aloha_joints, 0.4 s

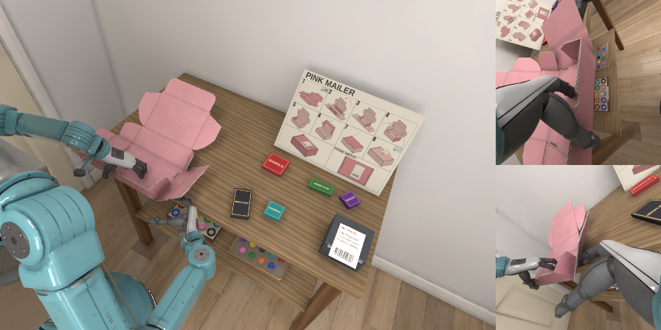R joints -23 30 5 107 111 -49 0, 323 -192 58, -4 99 -16, 98 1 -20, 96, tips 15 -12 123, 20 105 124, 4 106 125. L joints 48 22 -77 115 24 -82 31, 371 15 26, 2 24 -97, -66 73 17, 96, tips 16 8 123, 21 -100 126, 4 -106 125. Torso joints 321. Base. Camera -13 -574 841, 60 24 -76, 46 -88 8
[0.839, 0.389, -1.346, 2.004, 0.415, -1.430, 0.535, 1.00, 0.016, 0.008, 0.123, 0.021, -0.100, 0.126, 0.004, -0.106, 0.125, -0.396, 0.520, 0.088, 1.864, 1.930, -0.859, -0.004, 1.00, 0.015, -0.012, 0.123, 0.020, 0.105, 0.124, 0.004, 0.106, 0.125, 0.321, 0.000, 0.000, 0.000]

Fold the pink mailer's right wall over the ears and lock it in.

[0.842, 0.383, -1.352, 1.981, 0.435, -1.444, 0.524, 0.84, 0.015, 0.007, 0.124, 0.022, -0.089, 0.128, 0.004, -0.107, 0.125, -0.025, 0.558, -0.023, 1.597, 1.979, -1.054, -0.031, 1.00, 0.015, -0.012, 0.123, 0.022, 0.106, 0.124, 0.004, 0.106, 0.125, 0.320, 0.000, 0.000, 0.000]
